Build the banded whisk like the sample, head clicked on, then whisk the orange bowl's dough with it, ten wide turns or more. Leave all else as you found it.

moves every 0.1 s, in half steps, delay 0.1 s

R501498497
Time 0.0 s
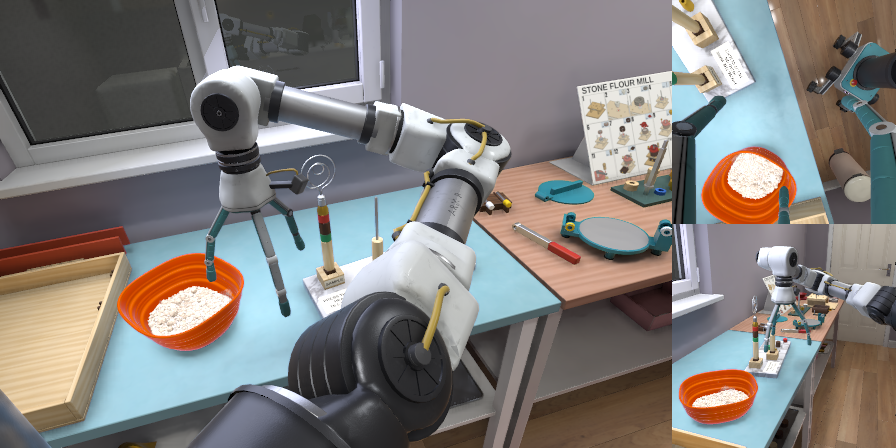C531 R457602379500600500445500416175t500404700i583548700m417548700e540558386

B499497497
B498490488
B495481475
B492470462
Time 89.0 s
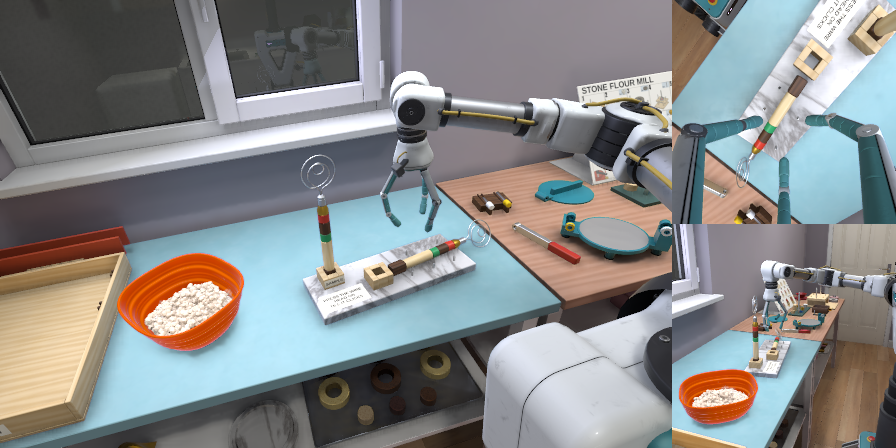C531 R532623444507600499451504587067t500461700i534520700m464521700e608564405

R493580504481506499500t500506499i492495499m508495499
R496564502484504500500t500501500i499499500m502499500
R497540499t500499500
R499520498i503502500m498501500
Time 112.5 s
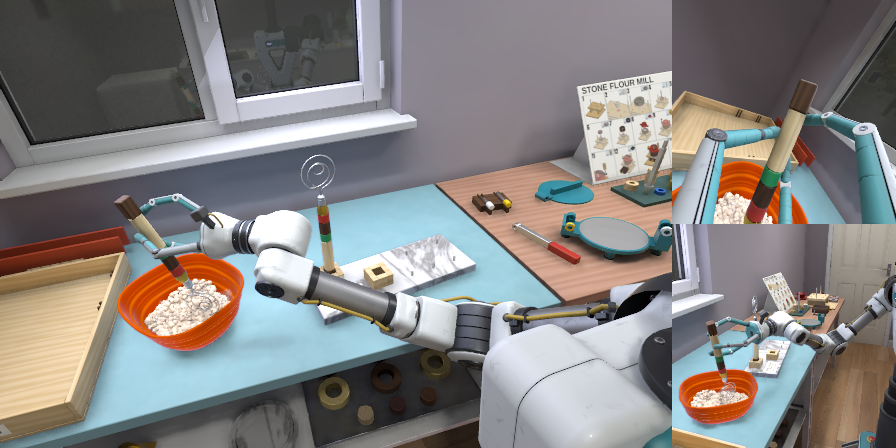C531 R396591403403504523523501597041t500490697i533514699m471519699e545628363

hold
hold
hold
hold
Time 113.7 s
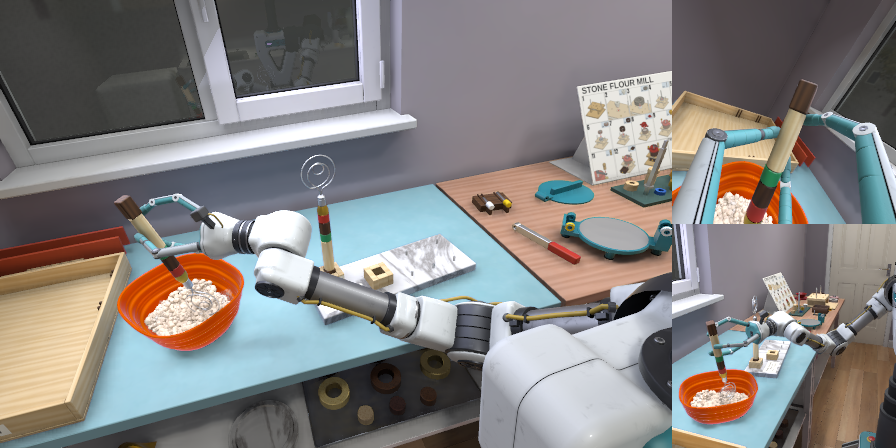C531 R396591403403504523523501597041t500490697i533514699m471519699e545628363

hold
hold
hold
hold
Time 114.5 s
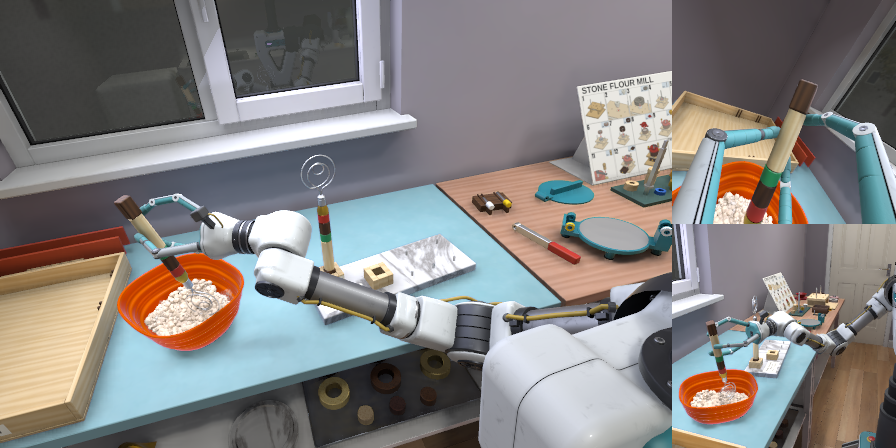C531 R396591403403504523523501597041t500490697i533514699m471519699e545628363

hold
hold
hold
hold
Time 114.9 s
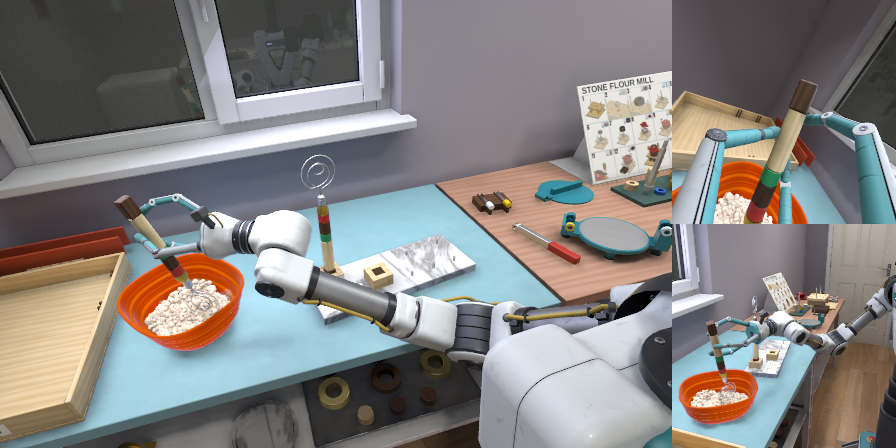C531 R396591403403504523523501597041t500490697i533514699m471519699e545628363

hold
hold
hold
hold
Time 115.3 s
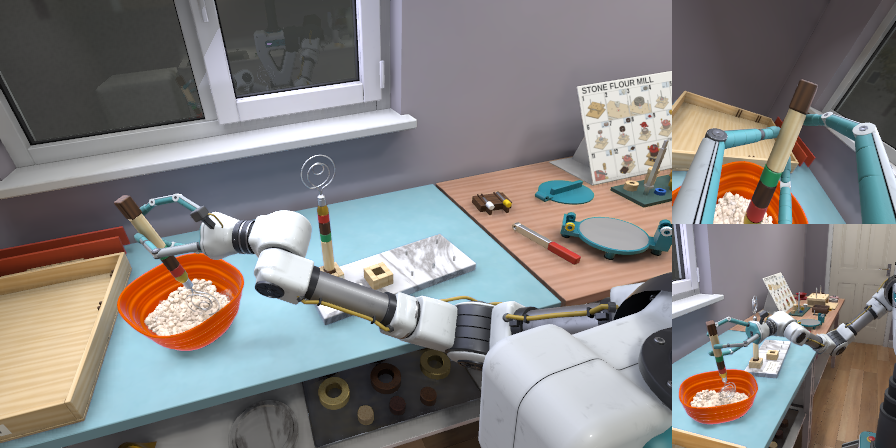C531 R396591403403504523523501597041t500490697i533514699m471519699e545628363

R501492497
R501472497
R498446496
R493412495e484448541
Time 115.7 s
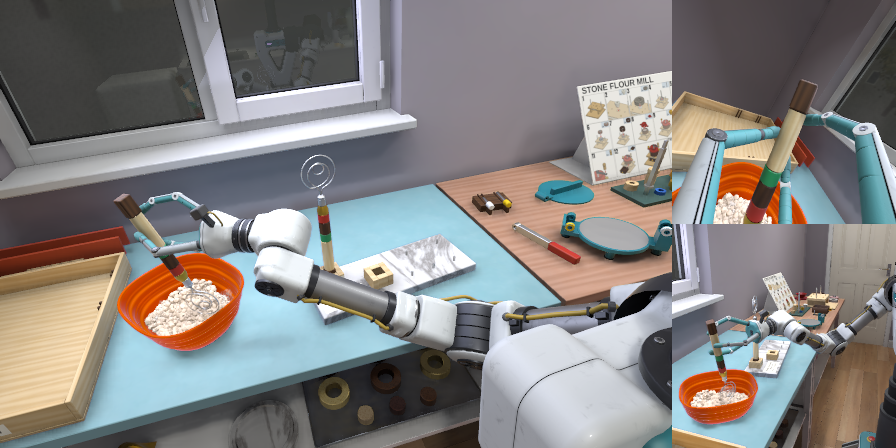C531 R396587403403504523523501597041t500489697i533515699m471519699e544627363

R484388495e480422559
R471372498e476394573
R470370496501500497500e480378580
R516390496500496488500e525376603
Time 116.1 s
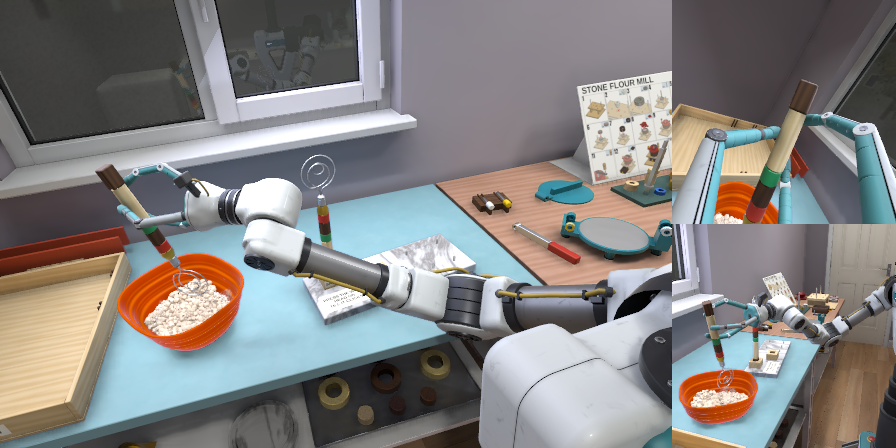C531 R392571403403504523523501597041t500489697i533515699m471519699e540614373

R577418494501492477500e576388618
R634452490499488466500e620406619
R663478481500486459500e639418606
R673496478499484457500e646424591
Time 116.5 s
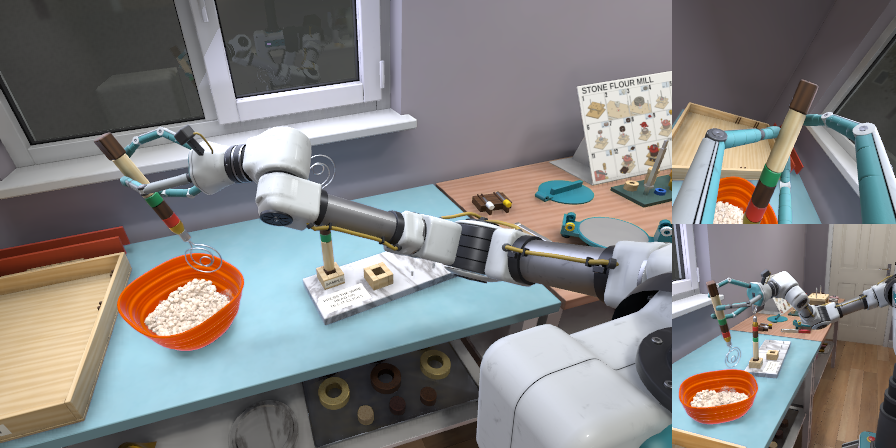C531 R411562401404521518518498598041t500489697i533515699m471519700e554599390

R675510481501484456500e646428575
R674518493501484456500e647432560
R672526501501484456500e645434548
R669532512499484457500e642440534
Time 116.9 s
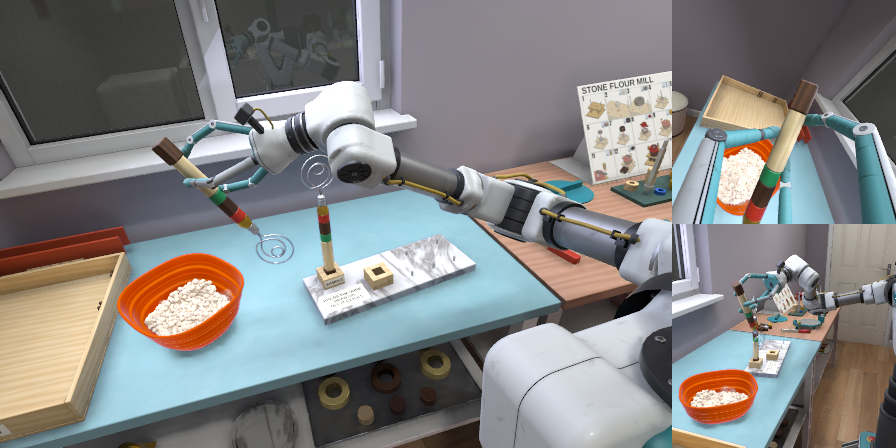C531 R435566401409539512510494599041t500489697i533515699m471519700e576588402

R665538521499484457500e638446522
R662542532499484457500e630452513
R659544536500486459500e624458505
R656548542500486459500
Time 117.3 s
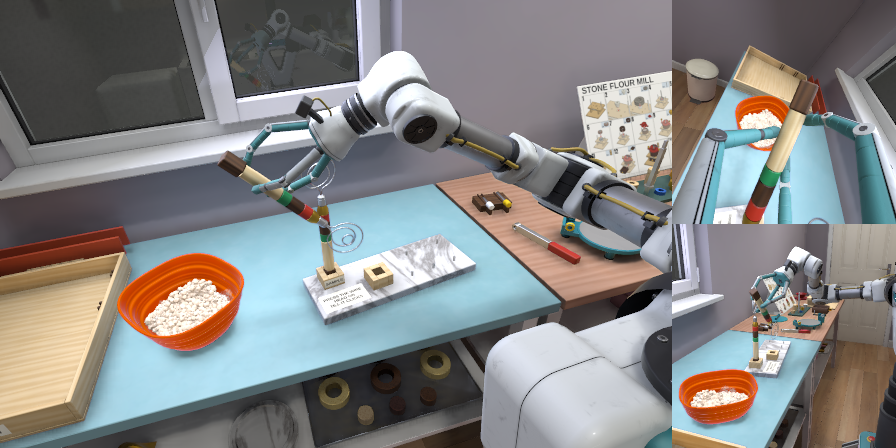C531 R461574406419558505501493600041t500489697i533515699m471519700e597581405

R653550546500486459500
R650554548500486459500
R647562551498486460500
R642568554498486460500
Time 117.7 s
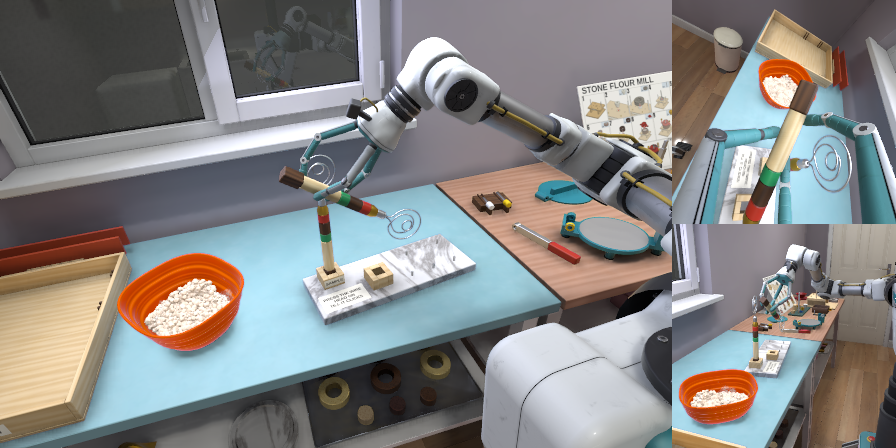C531 R486584414432574500492493599041t500489697i533515699m471519700e613577404

R637576557500486459500
R629584559500486459500
R622592563500486459500
R612602566500488459500
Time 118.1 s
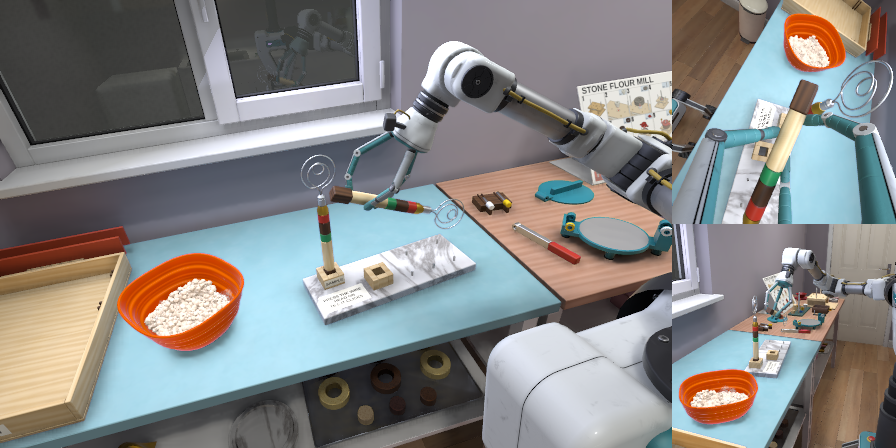C531 R510600425451587495482496598041t500489697i533515699m471519700e622576402

R604610568500488459500
R594620567501488461500e511512494
R586626564500488463500e504518495
R572632556500490468500e502528495
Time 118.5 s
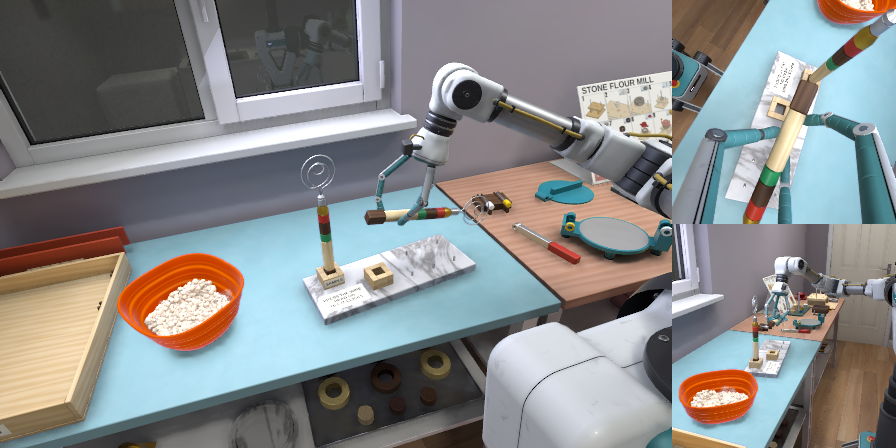C531 R524617435468594493476499597041t500489697i533515699m471519700e625578400

R557632546502492474500e499536494
R536622528
R518602513
R506566503
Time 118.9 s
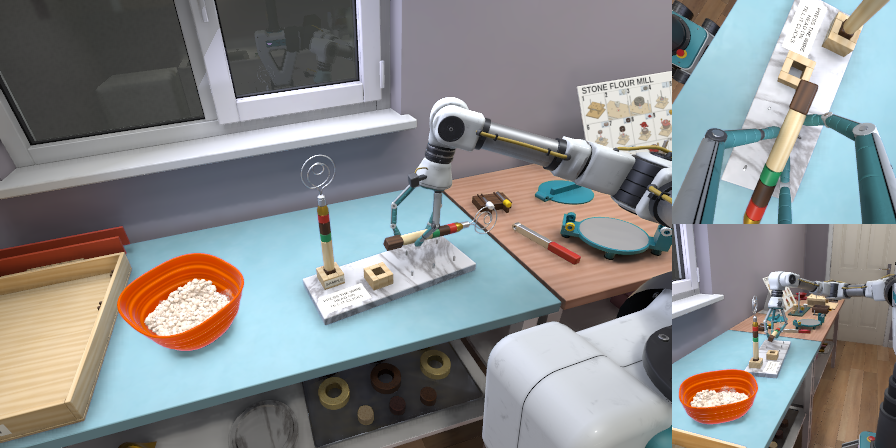C531 R532637441479597492473502596041t500489697i533515699m471519700e625584399

R501534497
R498510496
hold
hold
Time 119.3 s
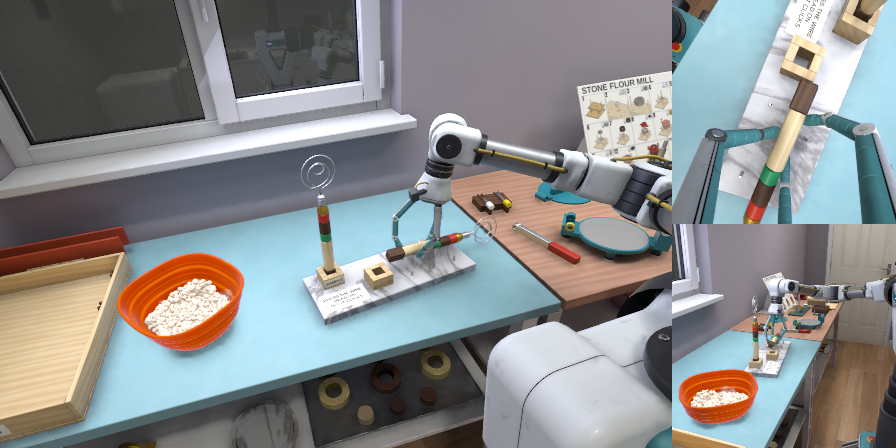C531 R532641441479597493473501596041t500489697i533515699m471519700e625586399

hold
hold
hold
R496494497
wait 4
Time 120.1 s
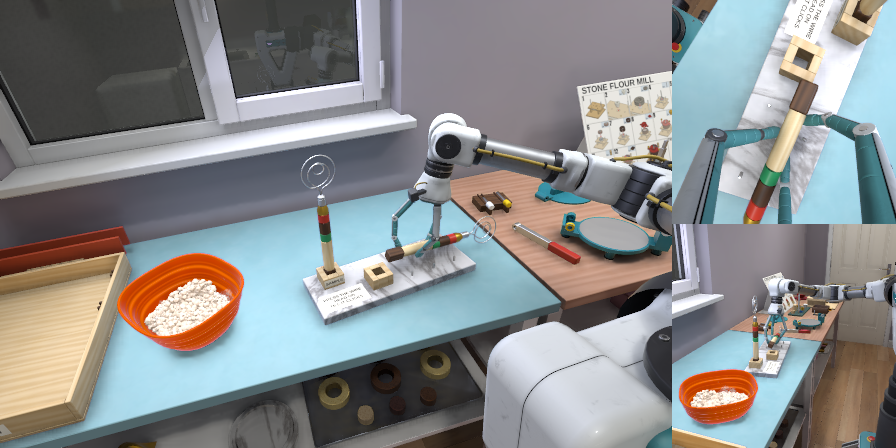C531 R532641441479597493473501596041t500489697i533515699m471519700e625586399

R499508498503500496500
R499520498502498495500
R499524498502498492500
R497520499
R499512498
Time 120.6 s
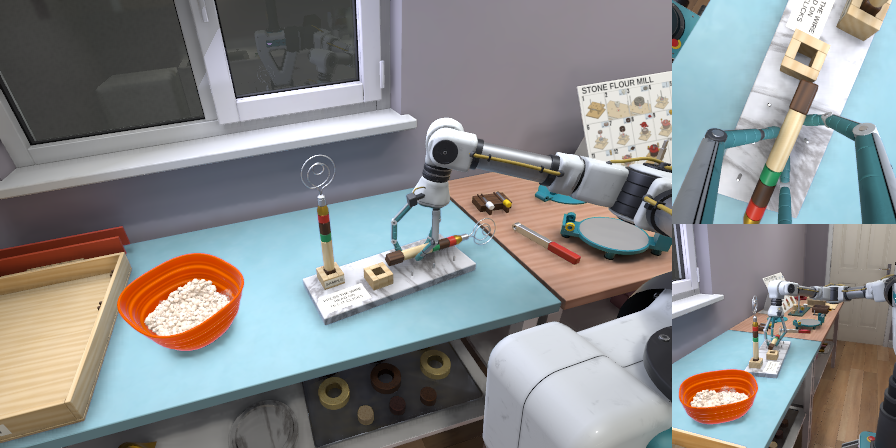C531 R532645441482598493472501596041t500489697i533515699m471519700e623587399

R499508498
hold
hold
R498498496i497504501m498499500
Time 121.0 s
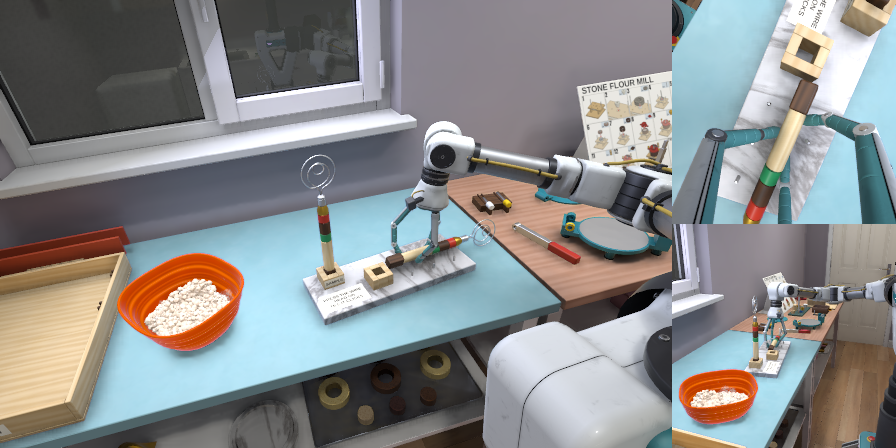C531 R532646441482598494472501596041t500489697i533515699m471519700e623588399

Ri495507501m496498500
Ri494508501m495498500
Ri494501501m494496500
Ri496492500m495495500
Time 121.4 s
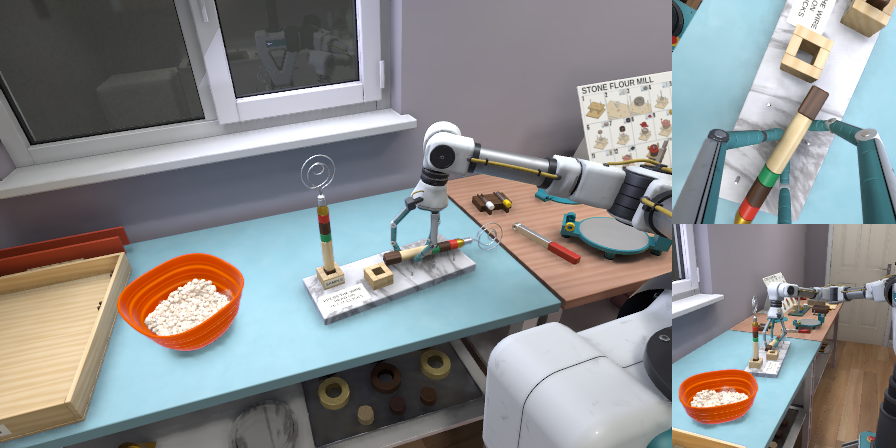C531 R532646441482598494472501596041t500495695i527526700m468519699e623588399

Rt500506498i499489499m497496500
Rt500503499i501496499m499498500
R501496497t500501500i501503500m500501500
R498474501t500500499i501504500m499501500
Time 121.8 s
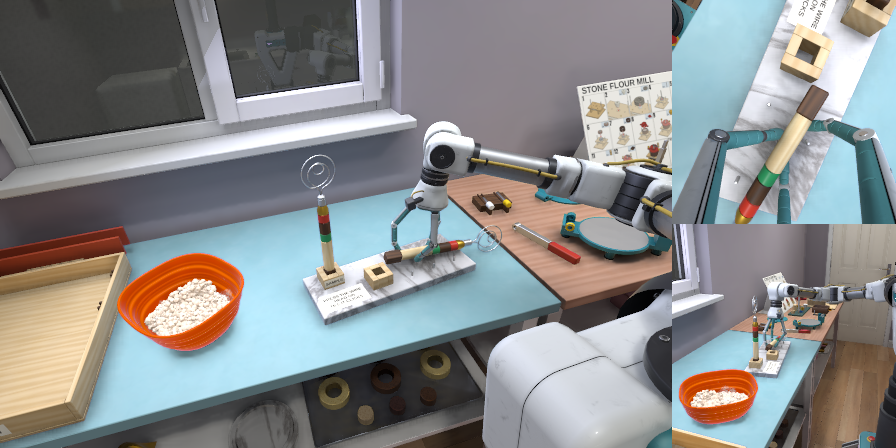C531 R532646441482598494472501596041t500493696i528524700m468519699e623588399

R497444506t500499499i502503500m498501500
R496404509t500498500i503502500m498501500
R497372506t500495501i506502500m496502500e486440517
R496366502t500477503i511501500m490505500e488436516
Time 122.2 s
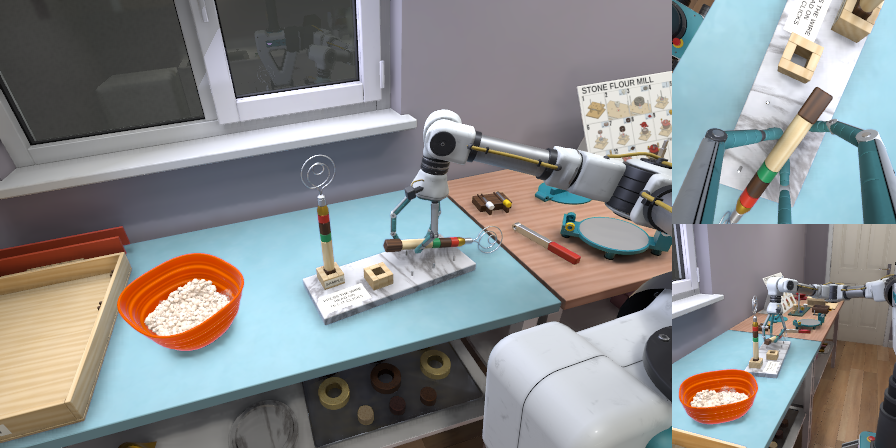C531 R532635443482598494472501596048t500490696i531528700m465521699e622583401

R497376499t500463503i515501500m484508500
R498414496t500469502m488506500
R498450496t500487501i505499500m496501500
Ri499497499m503498500
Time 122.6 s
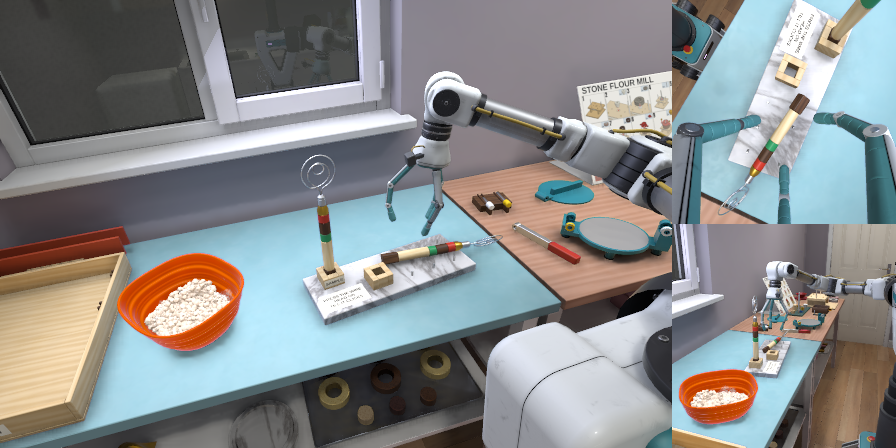C531 R532619443482598494472501596091t500454699i545528700m451528699e620575402

Ri497496499m505497500
Ri496497500m505497500
Ri496497500m504498500
Ri496498500m504498500
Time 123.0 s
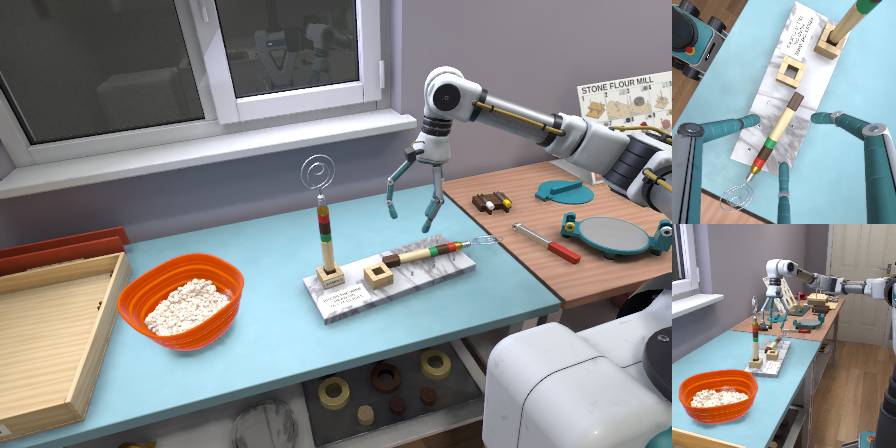C531 R532619443483598494472501596081t500456699i541524699m457525699e620575402

Rm504498500
Ri499499500
Rm502499500
hold
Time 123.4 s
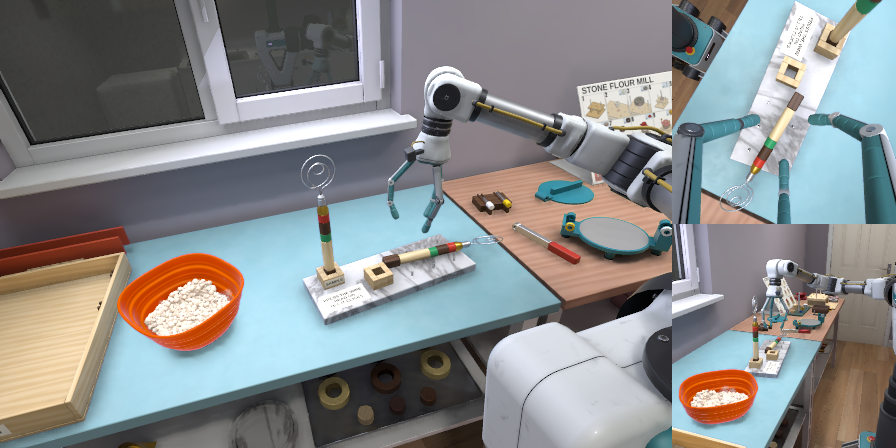C531 R532619443483598494472501596077t500456699i539522699m461523699e620575402

hold
hold
hold
hold
